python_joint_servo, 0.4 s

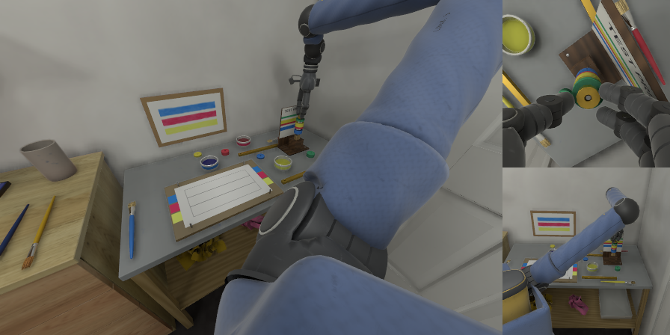R joints 30 135 -49 95 -75 37 142, 243 -936 215, 1 0 -100, 32 -95 0, 26, tips 0 -25 177, 15 24 178, -15 23 178. Torso joints 455. Base. Head -63 37. Camera 90 -85 504, 36 -71 -61, -89 -46 0
arm.servo_j([0.521, 2.359, -0.857, 1.665, -1.315, 0.644, 2.479])
arm.gripper.move(0.026)
arm.move_thumb(0.000, -0.025, 0.177)
arm.move_index(0.015, 0.024, 0.178)
arm.move_middle(-0.015, 0.023, 0.178)
torso.move(0.455)
base.move(0.000, 0.000, 0.000)
head.move(-1.098, 0.647)

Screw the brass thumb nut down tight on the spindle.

arm.servo_j([0.447, 2.412, -0.893, 1.675, -1.203, 0.705, 1.775])
arm.gripper.move(0.029)
arm.move_thumb(0.000, -0.026, 0.177)
arm.move_index(0.015, 0.025, 0.178)
arm.move_middle(-0.015, 0.025, 0.178)
